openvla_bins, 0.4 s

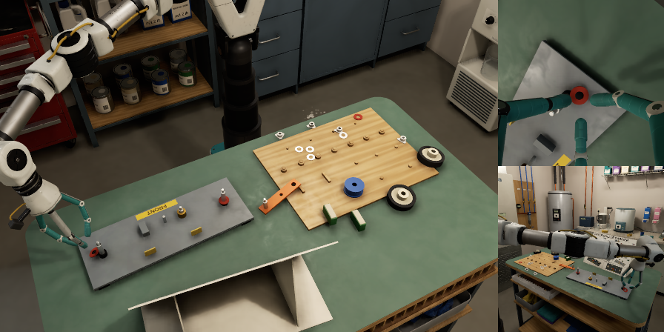R -421 186 1198, 32 68 65, -52 -45 73, 27, tips 0 -20 199, 17 10 200, -17 10 199. Base. Camera 1066, -2 -68 -73

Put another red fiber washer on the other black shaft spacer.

134 138 138 132 141 138 39 128 128 128 128 128 128 128 128 128 128 128 128
